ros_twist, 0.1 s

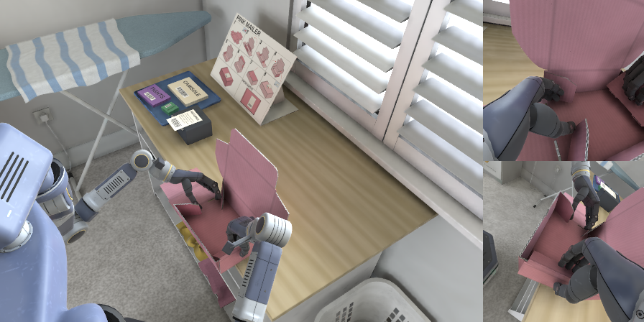R 470 -25 817, -9 -1 -100, 2 100 -1, 29, tips 13 26 124, 21 68 125, 4 74 125, -13 72 121, -28 69 109. L 471 181 798, 5 -76 -64, -100 -3 -4, 55, tips 15 -25 127, 20 -97 125, 4 -92 126, -13 -102 122, -28 -101 104. Base. Camera 181 -528 1773, 36 59 -72, 85 -52 -1

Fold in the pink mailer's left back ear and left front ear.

right_twist: {linear: {x: 0.000, y: 0.000, z: 0.000}, angular: {x: 0.00, y: 0.00, z: 0.00}}
right_gripper: {position: 0.014}
right_thumb: {thumb_x: 0.000, thumb_y: 0.000, thumb_z: 0.000}
right_index: {index_x: 0.000, index_y: 0.000, index_z: 0.000}
right_middle: {middle_x: 0.000, middle_y: 0.000, middle_z: 0.000}
right_ring: {ring_x: 0.000, ring_y: 0.000, ring_z: 0.000}
right_little: {little_x: 0.000, little_y: 0.000, little_z: 0.000}
left_twist: {linear: {x: -0.002, y: -0.038, z: 0.004}, angular: {x: 0.00, y: 0.00, z: 0.00}}
left_gripper: {position: 0.039}
left_thumb: {thumb_x: -0.004, thumb_y: 0.028, thumb_z: 0.006}
left_index: {index_x: 0.004, index_y: 0.020, index_z: -0.002}
left_middle: {middle_x: 0.000, middle_y: 0.000, middle_z: 0.000}
left_ring: {ring_x: 0.000, ring_y: 0.000, ring_z: 0.000}
left_little: {little_x: 0.000, little_y: 0.000, little_z: 0.000}
cmd_vel: {linear: {x: 0.000, y: 0.000}, angular: {z: 0.00}}
